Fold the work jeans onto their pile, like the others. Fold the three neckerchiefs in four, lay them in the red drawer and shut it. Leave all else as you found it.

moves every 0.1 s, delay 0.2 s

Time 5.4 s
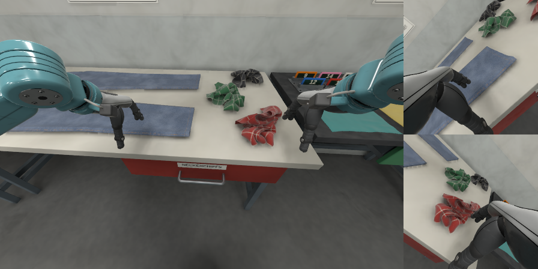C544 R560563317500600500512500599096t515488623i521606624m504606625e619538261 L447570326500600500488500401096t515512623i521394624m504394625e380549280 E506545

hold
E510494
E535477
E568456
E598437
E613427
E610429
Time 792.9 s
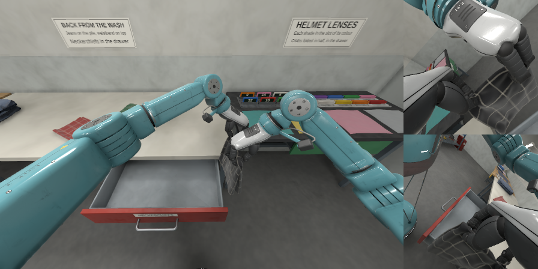C542 R529592320500600499400500501000t516542622i522556624m504558624e600577281 L530592346500600500400500501000t514457623i517444625m504445623e452551303 E500542

hold
hold
hold
R500502500 L500502500e502505501
R500508501e501509501 L500509500e504519500
R500517501e501517502 L501518500e505532501
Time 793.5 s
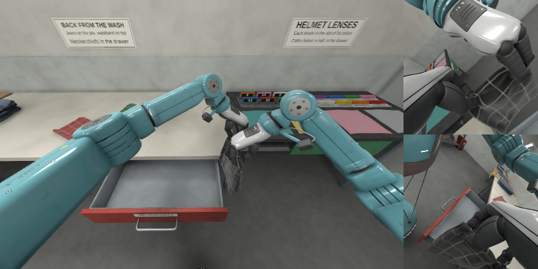C542 R529592320500600499400500501000t516542622i522556624m504558624e600577281 L530592346500600500400500501000t514457623i517444625m504445623e452552303 E500542

R500525501e502523502 L501525501499500500500e504539501
R500526500e503525502 L500526501e503538503
R500524500e502524503 L500524501e501535503
R500520500e502522504 L500520500e500532504
R500519500e502522505 L500520500e500531504
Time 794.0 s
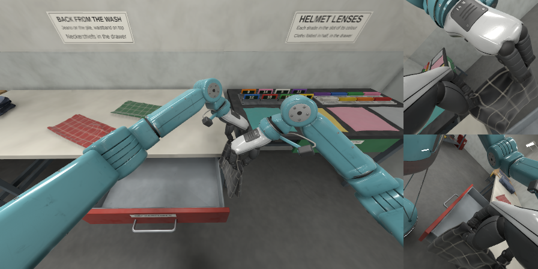C542 R529594317500600499400500501000t516542622i522556624m504558624e601578278 L530594343500600499400500501000t514457623i517444625m504445623e454560300 E500542

R500520500e503522505 L500520500e500531504
R500520500e503522505 L500520500e501532504
R500516499e503520506 L500515499e501531505
R500508499e502514506 L500508499501500501500e502523503
L500501499e502510501
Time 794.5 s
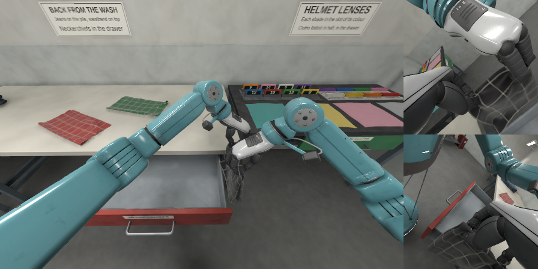C542 R529593312500600499400500501000t516542622i522556624m504558624e602578276 L530593338500600499400500501000t514457623i517444625m504445623e454566298 E500542

hold
hold
R500502500500500500500
R500501500
hold
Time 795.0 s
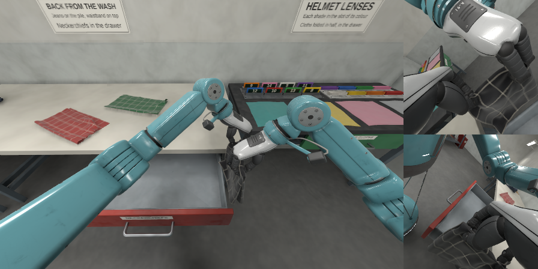C542 R529591311500600500400500501000t516542622i522556624m504558624e602578276 L530591337500600500400500501000t514457623i517444625m504445623e454566297 E500542

hold
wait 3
R506501500 L506501500
R512502499 L512502499e505492502
R515502498 L516502499e505488502
R515502499 L515502499500500499500e505488502
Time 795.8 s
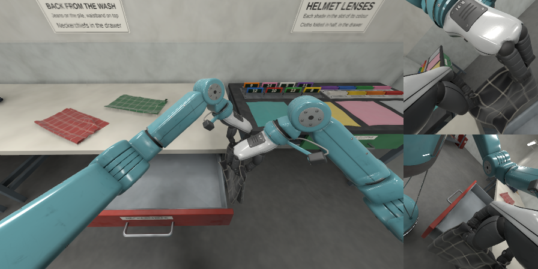C542 R530592310500600500400500501000t516542622i522556624m504558624e603578275 L530591337500600500400500501000t514457623i517444625m504445623e455566297 E500542

R515502499501500500500 L515502499e507489501
R514503499 L513503499e507490501
R508502499 L509502499e505494501
R503501500
hold
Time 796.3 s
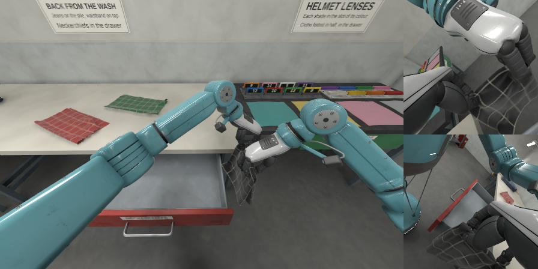C542 R538593310500600501400500501000t516542622i522556624m504558624e609577270 L538593336500600500400500501000t514457623i517444625m504445623e458560298 E500542

hold
hold
hold
hold
hold
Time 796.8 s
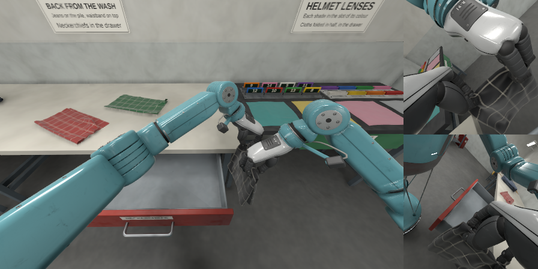C542 R539593310500600501400500501000t516542622i522556624m504558624e609577270 L539593336500600500400500501000t514457623i517444625m504445623e459559298 E500542

hold
hold
hold
hold
hold
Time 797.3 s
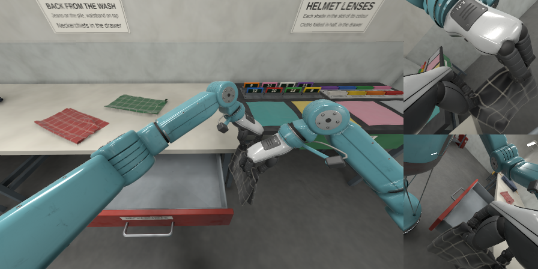C542 R539593310500600501400500501000t516542622i522556624m504558624e609577270 L539593336500600500400500501000t514457623i517444625m504445623e459559298 E500542

hold
hold
hold
hold
hold
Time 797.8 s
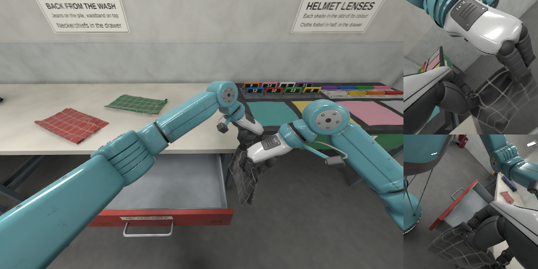C542 R539593310500600501400500501000t516542622i522556624m504558624e609577270 L539593336500600500400500501000t514457623i517444625m504445623e459559298 E500542

hold
hold
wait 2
R495502500 L495503500
R490505500 L490506500e488502503
R485508500 L484509501e481502504
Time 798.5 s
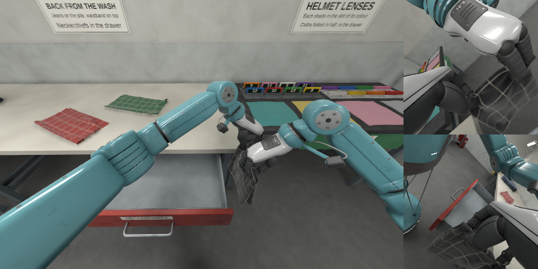C542 R538593310500600501400500501000t516542622i522556624m504558624e609577270 L539593336500600500400500502000t514457623i517444625m504445623e459559298 E500542

R482509500 L481509501e477501505
R480509500 L480509500e476502504
R480508500 L480508501e478503502
R479507500499500499500 L479507500499500499500
R479506500499500498500 L478507500499500498500
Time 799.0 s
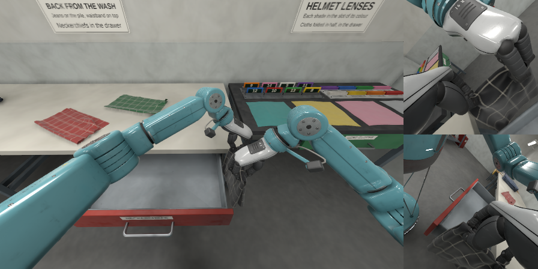C542 R530597310500600500400500501000t516542622i522556624m504558624e604580272 L530597336500600500400500501000t514457623i517444625m504445623e449561300 E500542

R478505500500500497500 L478505500500500497500
R478505500501500497500 L478505500500500497500
R477504500500500497500 L477504500500500497500
R477504500500500497500 L477505501
R478504500500500497500 L478504501500501498500
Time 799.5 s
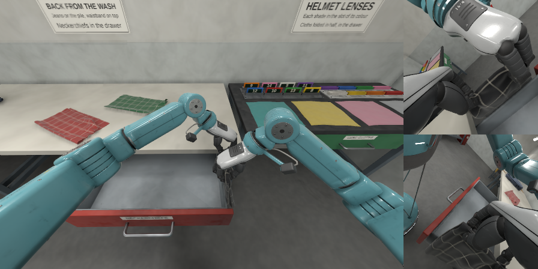C542 R519600310504600500400504501000t516542622i522556624m504558624e596582278 L519600336505600500400505501000t514457623i517444625m504445623e437566299 E500542

R479505500500500498500 L479505500500501497500
R479506500500500497500 L479506500500500496500
R479508500501500497500 L479508500499500496500
R480510500501500497500 L480510500499500497500
R480511500500500497500 L480512500500500497500
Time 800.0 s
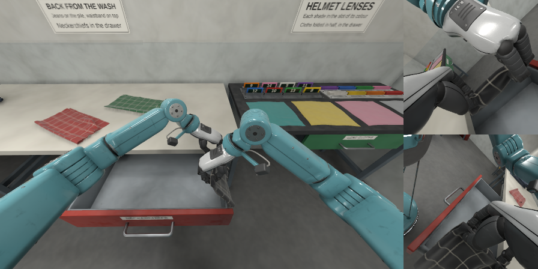C542 R507603310510599499401510501000t516542622i522556624m504558624e585582284 L508603336510599500401510502000t514457623i517444625m504445623e426570296 E500542

R481512500500500496500 L480513501500500496500
R481513500500500496500 L481514500500500496500
R482514500500500496500 L482515500500500496500
R483515500500500496500 L483515500500500496500
R483516500500500496500 L484515500500500496500
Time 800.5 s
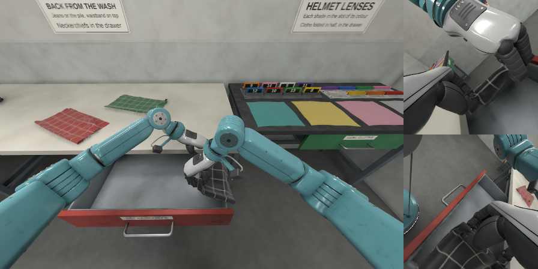C542 R497609310517599499401517501000t516542622i522556624m504558624e575583287 L498610337517599500401517502000t514457623i517444625m504445623e417576291 E500542

R484516500500500497500 L485516500500500497500
R485516500501500497500 L485516500500500497500
R486517500501500497500 L486517500500500497500
R487518500500500497500 L486518500500500497500
R488518500500500497500 L487519501500500497500
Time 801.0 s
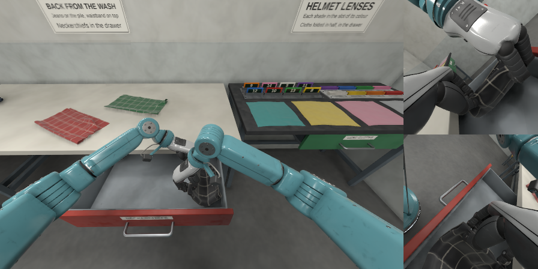C542 R489618311524597500403524501000t516542622i522556624m504557624e566584288 L490618337523597500403523502000t514457623i517444625m504445623e411581286 E500542

R489517500500500498500 L489518500500500497500
R490516499500500498500 L491517500500500497500
R493513499500500498500 L493513500
R495510500 L495510500500500499500
R497506500 L497506500
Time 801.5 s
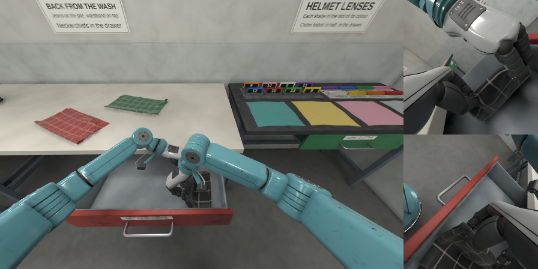C542 R484627310528596499404528501000t516542622i522556624m504558624e559586287 L484627337529596500404529502000t514457623i517444625m504446623e409586282 E500542

R498502500501500500500
R500500500
hold
hold
hold
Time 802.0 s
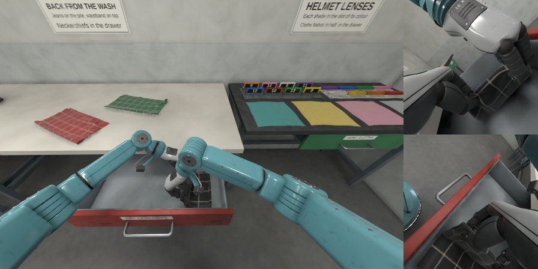C542 R483629311529596500404529501000t516542622i522556624m504557624e557587287 L483629337529596500404529502000t514457623i517444625m504446623e409587281 E500542

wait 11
R499501500
R498503500500500499500 L498502500500500499500
R496504500 L497504500
R496505500500500499500 L496505500499500499500
R497505500500500499500 L496504500
R497505500 L497504500500500499500
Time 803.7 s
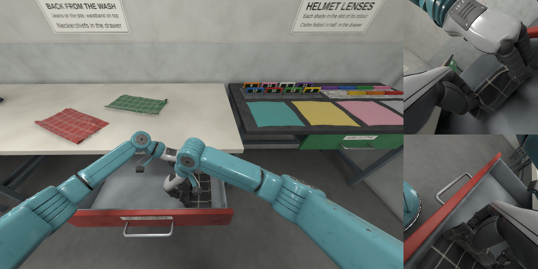C542 R482630311530595500405530501000t516542622i522556624m504557624e556587287 L482630337530595499405530502000t514457623i517444625m504446623e409587280 E500542

R496505500500500499500 L496505500
R496505499 L496505500500499499500
R496504499500500499500 L496505500500499499500
R496504500 L496505500500500499500
R496504500500500499500 L496504500500500499500
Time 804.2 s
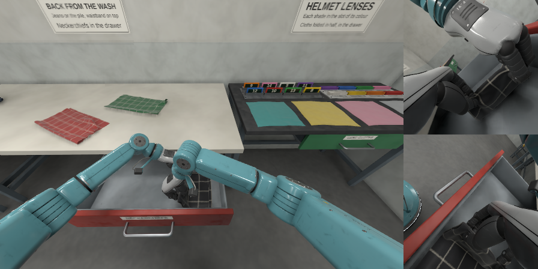C542 R480633310532595500405532501000t516542622i522556624m504557624e553587287 L480633337532595499405532501000t514457623i517444625m504446623e409588279 E500542

R496505500 L497504500500500499500
R496505500500500499500 L497504500500500499500
R497505500 L497505500500500499500
R497505500500500499500 L496505500500500499500
R496505500 L496505500500500499500
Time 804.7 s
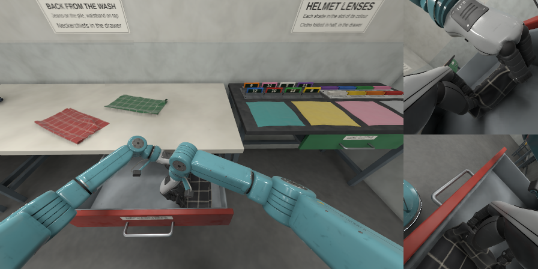C542 R478635311533594499406533501000t516542622i522556624m504557624e550587286 L478635337533594499406533501000t514457623i517444625m504446623e408589278 E500542

R495504500500500499500e495497502 L496504500
R496504500e496496503 L496504500500500499500
R497504500e496497502 L496505500
R496505500500500499500e496498501 L496505500
R496505500e495498501 L496505500500500499500t504476488
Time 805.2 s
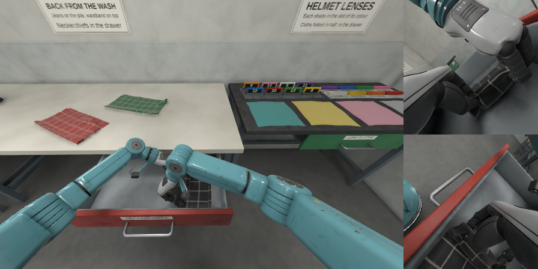C542 R476638310535594499406535501000t516542622i522556624m504557624e548586287 L476637337535594499406535501000t514457623i517444625m504446623e408590277 E500542

R496504500e495498501 L496505500
R496504500e496498500 L497504500
R496505500500500499500e495498500 L497504500
R496505500e495498500 L496505500500500499500
R496504500e495498500 L496505500
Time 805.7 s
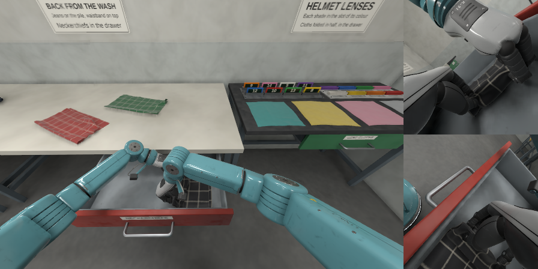C542 R474640311536593499407536501000t516542622i522556624m504557624e546585287 L474640337536593499407536501000t514457623i517444625m504446623e408591277 E500542

R496504500e495497500 L496504500
R496505500e495497501 L496504500
R496505500500500499500e495496502 L496505500500500499500
R496504500e495497502 L496505500
hold
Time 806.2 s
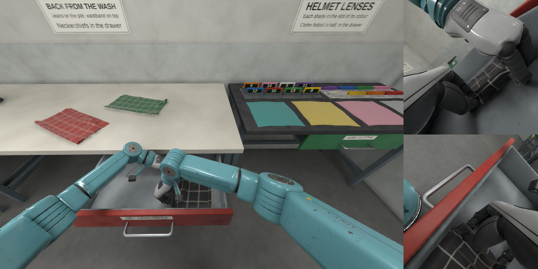C542 R472642311537593499407537501000t516542622i522556624m504557624e542583287 L472642337537593499407537501000t514457623i517444625m504446623e409591276 E500542

hold
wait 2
R499499500i498484494 L499499500
R498498500t501515494i498490496m500495498e498494503 L498498500t503485493i503514494m500504499
R497497500t499497500i499502500m500504500e498491504 L497497501t502503500i503501499m500495501
R497497501t499492502i499504501m500503501e498492504 L497497501t500508502i503498501m500495502
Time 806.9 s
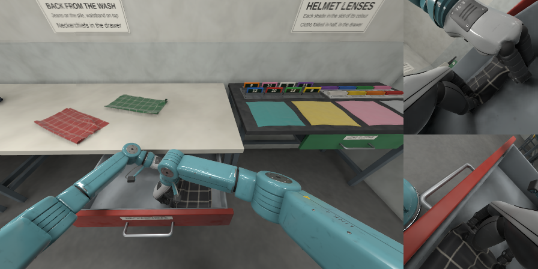C542 R471643310537593499407538501000t516542622i522556624m504557624e541582287 L471642337538593499407538501000t514457623i517444625m504446623e409591276 E500542

R497498500t499484502i500510501m500509501e497494503 L497498500t499515502i501490501m500489502
R497498500t499490502i500506501m500503501e497494503 L497498500t500510502i501494501m500496501
R497497500t500491500i500508500m500507500e497495502 L496497500t500509500i500492500m500494500
R497497500t500490500i500510500m500510500e497498501 L497497500t500510500i500491500m500491500
Re498499501 Lt500511500i500489500m500489500
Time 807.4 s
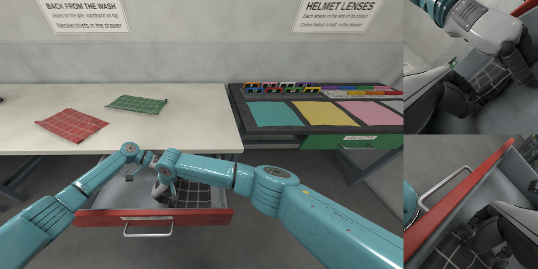C542 R470642311538593499407538501019t515530624i521564625m504564625e540579289 L470642337538593499407538501017t515469625i521437625m504437626e408591276 E500542

Ri500506500
Rt500497500 L500500500t500504500
R500500500
hold
hold
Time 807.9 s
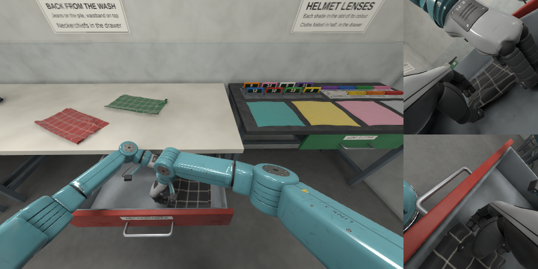C542 R469641311538593499407538501039t515520624i521574625m504574625e540578290 L469641337538593499407538501039t515480625i521426625m504426625e407591276 E500542

R499495500500500501500t500499500m500501500 L499495500500500501500m500499500
R497489500500500503500t500498500i500502500m500502500e504494505 L497489500500500503500t500502500i500498500m500498500
R496483500500500504500e507491507 L496483500500500504500
R496480500500500505500t500498500i500502500m500502500e508489508 L495481500500500505500
R496479500500500507500e511491507 L496479500500500507500t500502500i500499500m500499500
